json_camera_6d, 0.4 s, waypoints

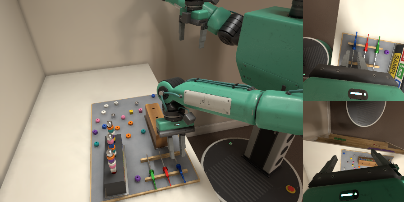R 161 -245 843, 3 82 57, 53 47 -71, 110. L 83 169 669, 10 97 23, -97 14 -17, 24. Camera 587, -3 -82 -57
{"right": {"position": [0.161, -0.245, 0.843], "rotation": [0.845, -0.322, 0.427, 0.534, 0.466, -0.705], "gripper": 0.110}, "left": {"position": [0.083, 0.169, 0.669], "rotation": [0.200, 0.208, -0.958, -0.975, 0.143, -0.172], "gripper": 0.024}}

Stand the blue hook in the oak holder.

{"right": {"position": [0.161, -0.245, 0.843], "rotation": [0.845, -0.322, 0.427, 0.534, 0.466, -0.705], "gripper": 0.110}, "left": {"position": [0.083, 0.198, 0.689], "rotation": [0.200, 0.208, -0.958, -0.974, 0.144, -0.172], "gripper": 0.024}}
